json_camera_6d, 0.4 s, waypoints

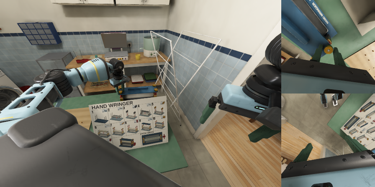R 246 97 268, 0 77 64, -89 -29 35, 110. L -152 -15 708, -2 77 64, -72 43 -54, 35. Base. Head 27 40. Camera 1439, 0 -77 -64
{"right": {"position": [0.246, 0.097, 0.268], "rotation": [-0.455, 0.571, -0.683, -0.890, -0.293, 0.348], "gripper": 0.110}, "left": {"position": [-0.152, -0.015, 0.708], "rotation": [0.693, 0.470, -0.546, -0.721, 0.433, -0.541], "gripper": 0.035}, "base": [0.000, 0.000, 0.000], "head": [0.471, 0.697]}

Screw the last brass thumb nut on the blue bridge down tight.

{"right": {"position": [0.246, 0.097, 0.268], "rotation": [-0.455, 0.571, -0.683, -0.890, -0.293, 0.348], "gripper": 0.110}, "left": {"position": [-0.151, -0.015, 0.708], "rotation": [0.994, -0.050, 0.095, 0.104, 0.634, -0.766], "gripper": 0.035}, "base": [0.000, 0.000, 0.000], "head": [0.471, 0.697]}
